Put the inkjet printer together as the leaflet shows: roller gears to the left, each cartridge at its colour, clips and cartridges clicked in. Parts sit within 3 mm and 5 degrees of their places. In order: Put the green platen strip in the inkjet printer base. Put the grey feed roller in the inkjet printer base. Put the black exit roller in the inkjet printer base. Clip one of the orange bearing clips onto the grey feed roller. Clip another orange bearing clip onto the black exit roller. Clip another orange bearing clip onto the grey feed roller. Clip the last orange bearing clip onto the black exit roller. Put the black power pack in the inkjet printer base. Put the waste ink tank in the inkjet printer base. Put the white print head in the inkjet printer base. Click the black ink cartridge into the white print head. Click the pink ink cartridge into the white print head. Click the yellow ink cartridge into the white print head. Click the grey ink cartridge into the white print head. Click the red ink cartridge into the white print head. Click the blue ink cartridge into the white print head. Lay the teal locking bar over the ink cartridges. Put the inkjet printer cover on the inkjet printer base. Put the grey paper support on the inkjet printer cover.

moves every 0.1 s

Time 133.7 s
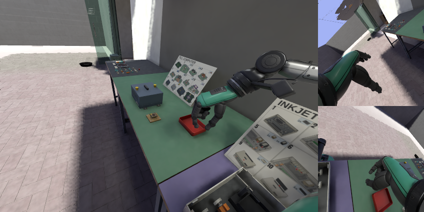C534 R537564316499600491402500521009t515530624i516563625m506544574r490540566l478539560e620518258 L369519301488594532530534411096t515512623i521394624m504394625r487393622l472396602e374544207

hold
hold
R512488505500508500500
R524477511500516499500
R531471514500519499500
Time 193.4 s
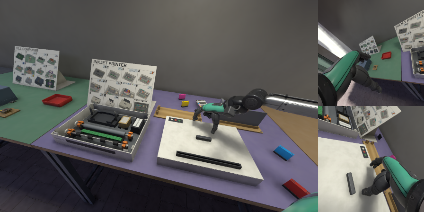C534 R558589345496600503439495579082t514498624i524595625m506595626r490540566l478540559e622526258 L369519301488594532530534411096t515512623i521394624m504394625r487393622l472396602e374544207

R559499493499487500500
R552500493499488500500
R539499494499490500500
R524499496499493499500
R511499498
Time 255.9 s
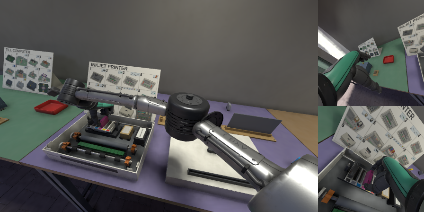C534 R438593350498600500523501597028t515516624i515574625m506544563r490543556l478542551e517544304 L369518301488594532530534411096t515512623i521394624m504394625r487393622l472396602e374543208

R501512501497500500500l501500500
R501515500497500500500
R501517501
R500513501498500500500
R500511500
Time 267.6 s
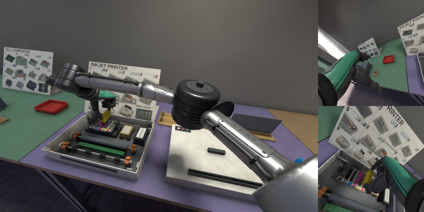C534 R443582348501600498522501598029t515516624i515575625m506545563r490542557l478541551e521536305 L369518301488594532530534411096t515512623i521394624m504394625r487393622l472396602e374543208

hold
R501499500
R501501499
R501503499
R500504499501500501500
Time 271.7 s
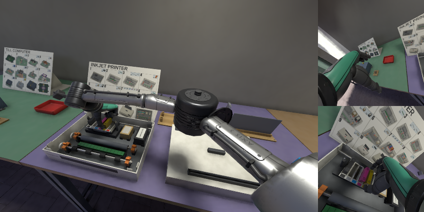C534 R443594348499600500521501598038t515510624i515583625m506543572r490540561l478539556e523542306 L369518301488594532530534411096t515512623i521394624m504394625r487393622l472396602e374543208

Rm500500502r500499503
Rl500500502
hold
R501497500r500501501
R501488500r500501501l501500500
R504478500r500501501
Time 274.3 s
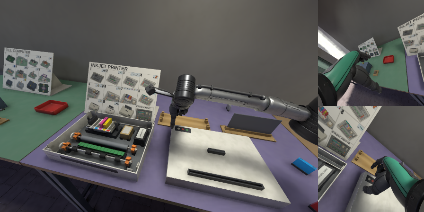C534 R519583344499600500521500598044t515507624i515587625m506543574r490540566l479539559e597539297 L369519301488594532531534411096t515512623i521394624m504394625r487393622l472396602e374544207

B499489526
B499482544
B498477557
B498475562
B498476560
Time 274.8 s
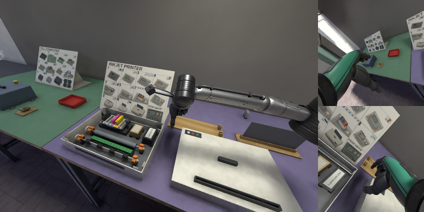C534 R519583344499600500521500598044t515507624i515587625m506543574r490540566l479539559e597539297 L369519301488594532530534411096t515512623i521394624m504394625r487393622l472396602e374544208

B499480551
B499486536
B500493517
hold
hold
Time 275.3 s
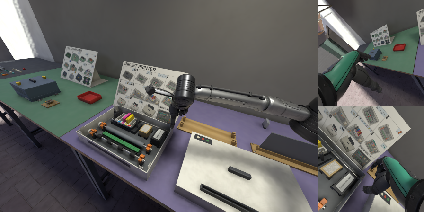C534 R519583344499600500521500598044t515507624i515587625m506543574r490540566l479539559e597539297 L369519301488594532530534411096t515512623i521394624m504394625r487393622l472396602e374544207

hold
hold
hold
R523499504500502500500
R546499509500503500500
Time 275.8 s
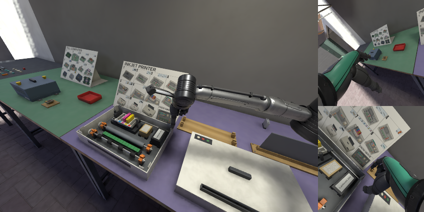C534 R522583344499600500522500598044t515507624i515587625m506543574r490540566l479539559e599539295 L369519301488594532530534411096t515512623i521394624m504394625r487393622l472396602e374544207

R559499511500504500500
R559499511500504500500
R558499511500504500500
R557499511500505500500
R557498511500505500500
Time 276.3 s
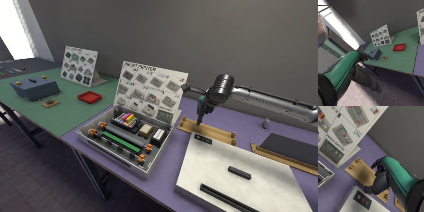C534 R552583350499600500529500596044t515507624i515587625m506543574r490540566l479539559e615539277 L369519301488594532530534411096t515512623i521394624m504394625r487393622l472396602e374544208

R557499511500504500500
R558499511501504499500
R558499511501504499500
R557499511500505500500
R557499511500505500500e507501482
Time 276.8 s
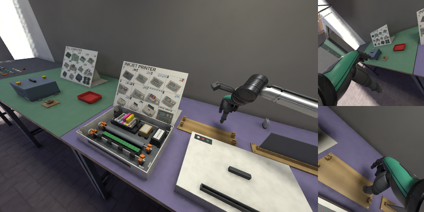C534 R581583356499600500536500593044t515507624i515587625m506543574r490540566l479539559e622538262 L369519301488594532530534411096t515512623i521394624m504394625r487393622l472396602e374544208

R557499511500504500500e505503485
R557499511500504499500
R557499511500504499500
R557499511501504500500
R557498511501505500500
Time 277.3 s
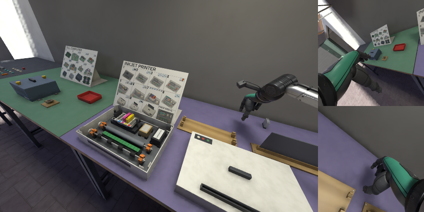C534 R611583362499600500543500590044t515507624i515587625m506543574r490540566l479539559e623538257 L369518301488594532530534411096t515512623i521394624m504394625r487393622l472396602e374543208

R557499511501505499500
R557500511500504499500
R557500511500504500500
R556501511501505500500
R556504511501505499500
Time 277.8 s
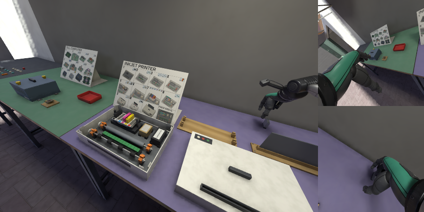C534 R641583368498600500550500587044t515507624i515587625m506543574r490540566l479539559e622538262 L369518301488594532530534411096t515512623i521394624m504394625r487393622l472396602e374543208

R555510511500504499500
R550516510500504499500
R533521507501503499500
R515522504501502499500
R504513502
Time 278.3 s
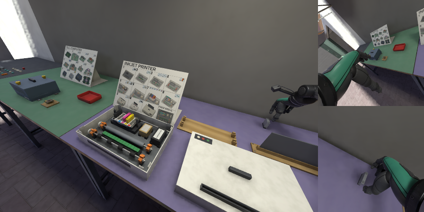C534 R662592372499600501555500584044t515507624i515587625m506543574r490540566l479539559e617540272 L369518301488594532530534411096t515512623i521394624m504394625r487393622l472396602e374543207

R501504500
hold
hold
hold
hold
R499499501
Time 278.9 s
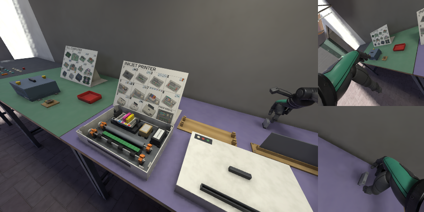C534 R662593372499600501555499583044t515507624i515587625m506543574r490540566l479539559e617540273 L369518301488594532530534411096t515512623i521394624m504394625r487393622l472396602e374543208

R498499501
R498499501
hold
hold
R501511500
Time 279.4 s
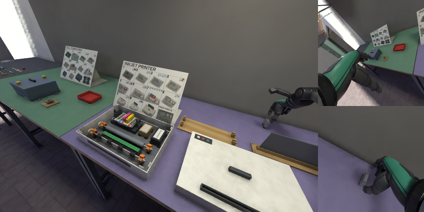C534 R661593372499600501555499583044t515507624i515587625m506543574r490540566l479539559e617540273 L369518301488594532530534411096t515512623i521394624m504394625r487393622l472396602e374543208

R501521500
R501520500
R500511500
hold
hold
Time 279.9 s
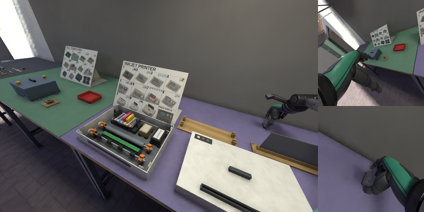C534 R662601372499600501555499583044t515507624i515587625m506543574r490540566l479539559e616542274 L369518301488594532530534411096t515512623i521394624m504394625r487393622l472396602e374543208

hold
Rt500506500i500495500
hold
hold
Rt501504500i500495500
Ri500495500
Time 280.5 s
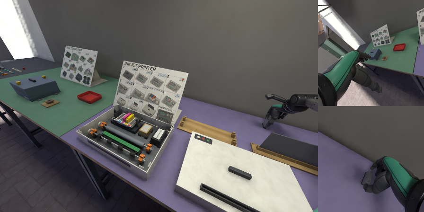C534 R662601372499600501555499583035t515513624i515582625m506543574r490540566l479539559e617542274 L369518301488594532530534411096t515512623i521394624m504394625r487393622l472396602e374543208

Rt500503500i500495500
Rt500503500i500495500
Rt500504500i500495500
Rt500502500i500497500
Rt501509499i501491499m500500498r500501498l500500499
Rt501516498i502484497m500500497r500500497l500500497
Rt501519497i502482496m500500497
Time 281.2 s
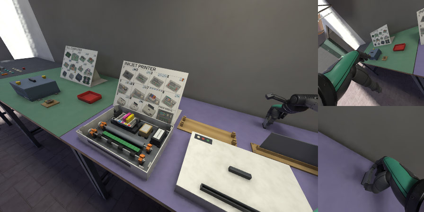C534 R662601372499600501555499583029t515516624i516576625m506543572r490540564l479539558e617542274 L369518301488594532530534411096t515512623i521394624m504394625r487393622l472396602e374543208

Rt501520497i502480496m500500497r500500497
Rt501520496m500500497r500500497l501501498
Rm500500497l501501498
Rm500500497r500500497l501501498
Rm500500497l500500498
R500487500
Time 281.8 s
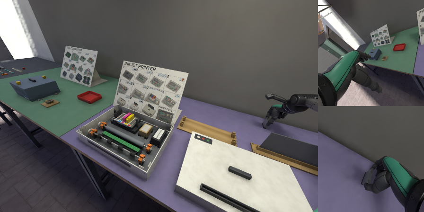C534 R662601372499600501555500583028t515517624i516576626m506543566r490540559l479540554e616542274 L369518301488594532530534411096t515512623i521394624m504394625r487393622l472396602e374543208

R499464500m500500497r500501497l500500498
R496447499
R491441499
R483444499m500501499r499501499l500501499
R473449499499499500500
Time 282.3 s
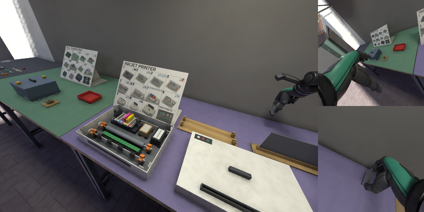C534 R657575372499600501555499583028t515517624i516576626m506544564r490541557l479541552e618538271 L369518301488594532530534411096t515512623i521394624m504394625r487393622l472396602e374543208

R464457499
R455466499500499500500m500501499r500502499l500501499
R448477498
R444486498500499501500
R442493498
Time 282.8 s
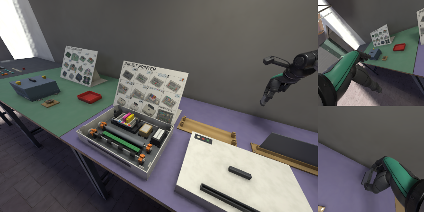C534 R632562371500600502554499584029t515517624i516576626m506545563r490543556l478542551e619537268 L369518301488594532530534411096t515512623i521394624m504394625r487393622l472396602e374543208

R441497498499499501500
R440500498
R440500499
R441500498500499501500
R441500498
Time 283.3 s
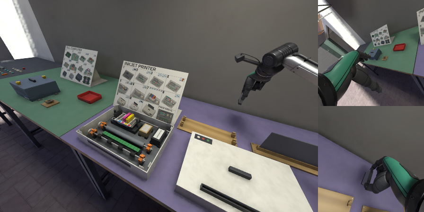C534 R602562370499600502553499585029t515517624i516576626m506545563r490543556l478542551e618537271 L369518301488594532530534411096t515512623i521394624m504394625r487393622l472396602e374543208

R442500498499499500500
R441499498499499500500e489498522
R441499498e487497522
R442498498500499501500
R442500498
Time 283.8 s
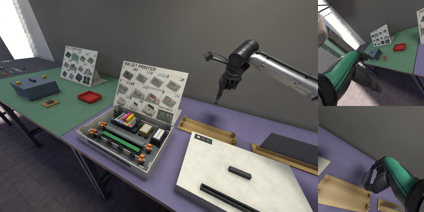C534 R574562369499600501552499585029t515517624i516576626m506545563r490543556l478542551e612537282 L369519301488594531531534411096t515512623i521394624m504394625r487393622l472396602e374544208

R442499498500499500500
R442499497500499500500
R442499497
R442499498499499501500e468496528
R442499498t502519497e465495527
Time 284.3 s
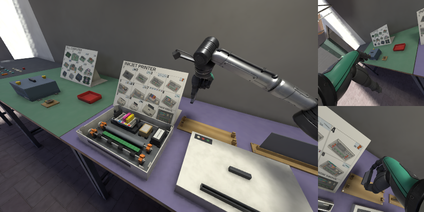C534 R541562368499600500551500586029t515517624i516576626m506545563r490543556l478542551e598536296 L369518301488594532530534411096t515512623i521394624m504394625r487393622l472396602e374543208

R443498498500499500500e463496525
R443499497e461498523
R442499497e458497521
R442499497500499500500e457498518
R442498498e455497515
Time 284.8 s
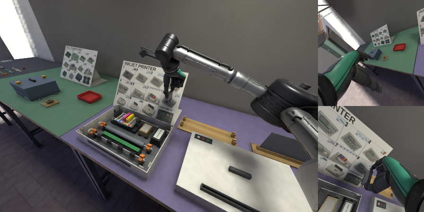C534 R511562366499600500550500587029t515516624i516576626m506545563r490543556l478542551e577534308 L369518301488594531530534411096t515512623i521394624m504394625r487393622l472396602e374543208

R443498498501499500500e453497512
R442499497e450497509
R442500497500499501500e450497505
R443500497500499501500
R443502497
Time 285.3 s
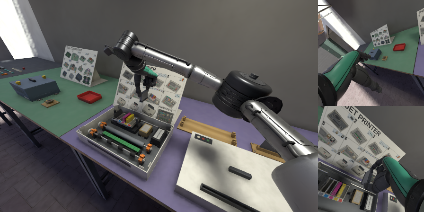C534 R481562365499600500549500587029t515516624i516576626m506545563r490543556l478542551e550532312 L369518301488594531530534411096t515512623i521394624m504394625r487393622l472396602e374543208

R444507497501499500500
R445513498
R451523498
R459534498501499501500
R473538499e475515491
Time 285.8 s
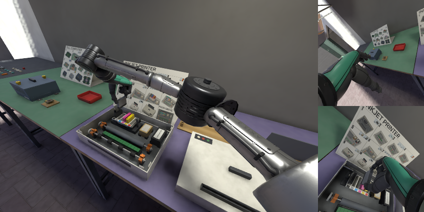C534 R456574364499600500548500588029t516516624i516576626m506545563r490543556l478542551e524535306 L369519301488594532531534411096t515512623i521394624m504394625r487393622l472396602e375543208

R487533500e489513496
R497522501
hold
R501501500
hold
hold
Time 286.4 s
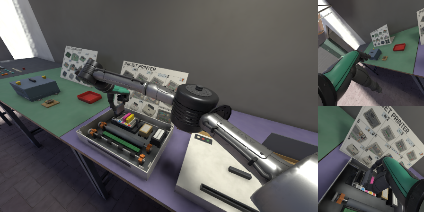C534 R454582364499600501547500588029t516516624i516576626m506545563r490543556l478542551e521539305 L369519301488594532530534411096t515512623i521394624m504394625r487393622l472396602e374543208

hold
hold
R501498500
hold
hold
R500499499
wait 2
R500501500
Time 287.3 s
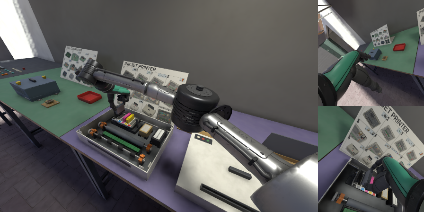C534 R455582364499600501547500588029t516516624i516576626m506545563r490543556l478542551e521539305 L369519301488594532530534411096t515512623i521394624m504394625r487393622l472396602e374544208

R500503500500499499500
R501505500
R501505500
R501505501
R500504500
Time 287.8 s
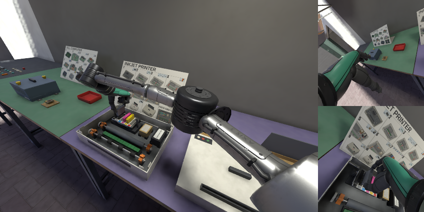C534 R455585364499600501547500588029t516516624i516576626m506545563r490543556l478542551e521540306 L369519301488594532530534411096t515512623i521394624m504394625r487393622l472396602e374544208

R500505500499500500500
R500505500
R500505500
R500504500
R500504500
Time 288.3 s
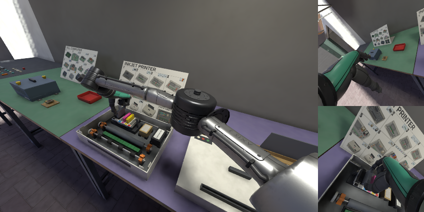C534 R455588364499600500547500588029t516516624i516576626m506545563r490543556l478542551e521542305 L369519301488594532530534411096t515512623i521394624m504394625r487393622l472396602e374544208

R501505500
R501505500
R500504500500500499500
hold
hold
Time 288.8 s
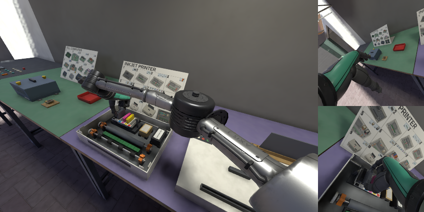C534 R455591365500600500547500588029t516516624i516575626m506545563r490543556l478542551e520543305 L369519301488594532530534411096t515512623i521394624m504394625r487393622l472396602e374544208

hold
R501503500
R501506500t503530492i503471491m500500501r500500501
R501508500499500501500t504540487i505463486
R501511501498500501500i505462486
R500511501497500500500t504541486i507462486r500500499
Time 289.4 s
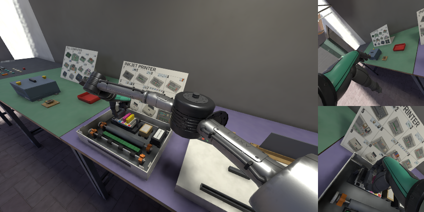C534 R455593365499600499547501589028t515516624i514575625m506545563r490543557l478542551e521544305 L369519301488594532530534411096t515512623i521394624m504394625r487393622l472396602e374544208

R501512500497500500500m500500499
R501514500497500501500
R501516501497500501500
R501515501
R501510500
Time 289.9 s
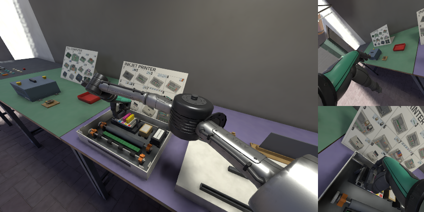C534 R454595365498600496546504589028t515517624i514575625m506545562r490543556l478542551e520545305 L369519301488594532530534411096t515512623i521394624m504394625r487393622l472396602e374544208

R500504499501500499500
R500499499503500498500t502531491i505470491
R500498499t500511499i501489499
Rt500499500i499500500
R501499499501500500500t500499500i500501500
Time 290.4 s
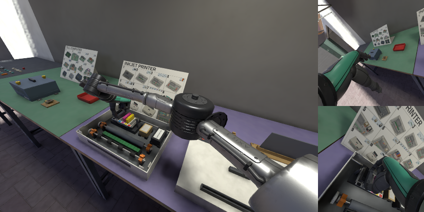C534 R455594364500600499546501589030t515515624i514576625m506545562r490543556l478542551e520545305 L369519301488594532530534411096t515512623i521394624m504394625r487393622l472396602e374543208

Rt500499500i500501500
R501499500t500498500i500501500
Rt500494500i500505500m500499502r500499501l500499501
Rt500494500i501507500m500499506r500499502
Rt500497500i501504500r500498506l501498505
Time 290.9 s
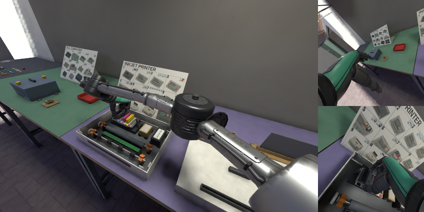C534 R455594364500600500546500589038t516510624i514582625m506544565r490542557l478541551e521545305 L369519301488594532530534411096t515512623i521394624m504394625r487393622l472396602e374544208

Rt499500500m500500506r500499504l501499504
Rt499502500m500500506r500497505l501499506
Ri500499500r500498503l500499504
Rm500500504r500499503l500499504
Rr500500502l500500502
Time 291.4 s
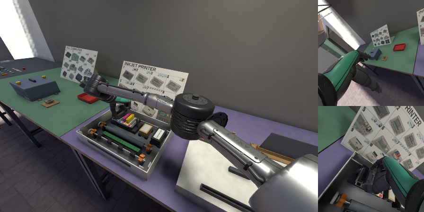C534 R455594364500600500546500589038t515511624i515583625m506544573r490539563l478539558e521545305 L369519301488594532530534411096t515512623i521394624m504394625r487393622l472396602e374543208

hold
R500497500r500501501
R500489500r500501501
R502481499r500501501
R513475496500497500500e521489510
R527474492500494500500t500497500i500503500e542490516
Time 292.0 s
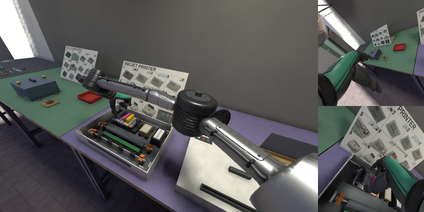C534 R457588364500600500545500589037t515511624i515582625m506544574r490540566l478539560e524542307 L369519301488594532531534411096t515512623i521394624m504394625r487393622l472396602e375543208

R541481489499492500500t500495500i500505500e557495517
R548489487499492500500e562500513
R550495485499491500500e564503508
R550498485499491500500e562504502
R550499486499491500500e561504496
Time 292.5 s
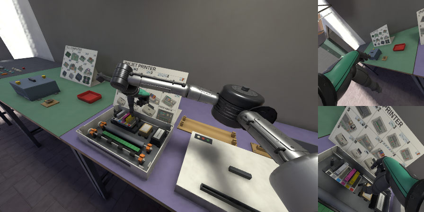C534 R477582358499600501532499595044t514506624i515587625m506544574r490540566l478539560e555541312 L369518301488594532530534411096t515512623i521394624m504394625r487393622l472396602e374543208

R551499486499491499500e559503491
R551500485499491499500e558502487
R549500485499491500500
R540500488499493500500
R528499492499495500500
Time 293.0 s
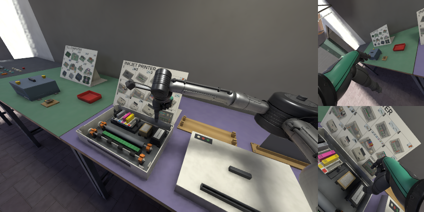C534 R504582350499600501516499599044t514506624i515587625m506544574r490540566l478539560e583542305 L369518300488594532530534411096t515512623i521394624m504394625r487393622l472396602e374543208

R514499496
hold
R500499500
R500499500500500499500
hold
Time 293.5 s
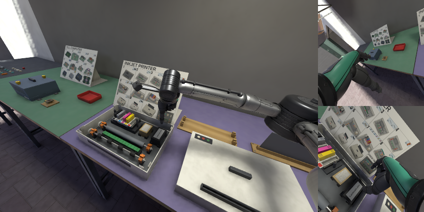C534 R508582349499600500514500599044t514506624i515587625m506544574r490540566l478539560e587542303 L369518300488594532530534411096t515512623i521394624m504394625r487393622l472396602e374543208

hold
R500499500 B500504493
B501512480
B502520464
B503527451
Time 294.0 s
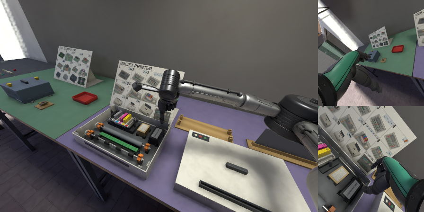C534 R507582349500600500514500599044t514506624i515587625m506544574r490540566l478539560e586542303 L369518301488594532530534411096t515512623i521394624m504394625r487393622l472396602e374543208

B504534439
B505539430
B506541425
B506542424
B506541425
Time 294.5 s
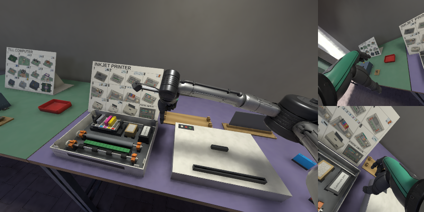C534 R508582349500600500514500599044t514506624i515587625m506544574r490540566l478539560e587542304 L369518301488594532530534411096t515512623i521394624m504394625r487393622l472396602e374543208

B505538430
B504534439
B503528450
B502520463
B501512479
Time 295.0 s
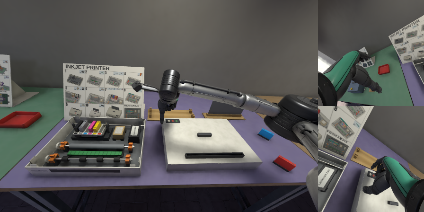C534 R508582349500600500514500599044t514506624i515587625m506544574r490540566l478539560e588542304 L369518300488594532531534411096t515512623i521394624m504394625r487393622l472396602e375543208

hold
hold
hold
hold
hold
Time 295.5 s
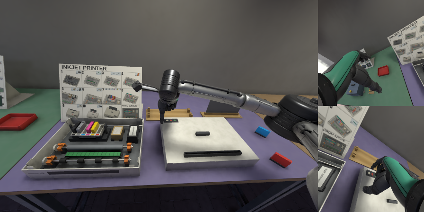C534 R508582349500600500514500599044t514506624i515587625m506544574r490540566l478539560e587542303 L369518300488594532530534411096t515512623i521394624m504394625r487393622l472396602e374543208

R521499494500493500500
R544499487500485500500
R556499484500482501500
R556499483500482501500
R554498484500482500500
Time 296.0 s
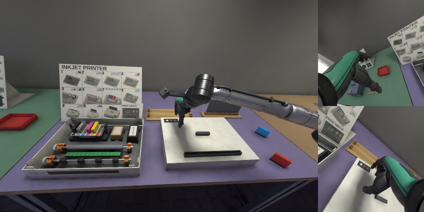C534 R527582344499600501491499600044t515506624i515587625m506544574r490540566l478539560e608541286 L369518301488594532530534411096t515512623i521394624m504394625r487393622l472396602e374543208

R553499484500482500500
R553499484500482500500
R555499484500482500500
R555499485499482500500e516493438
R555499485499482501500e509499444
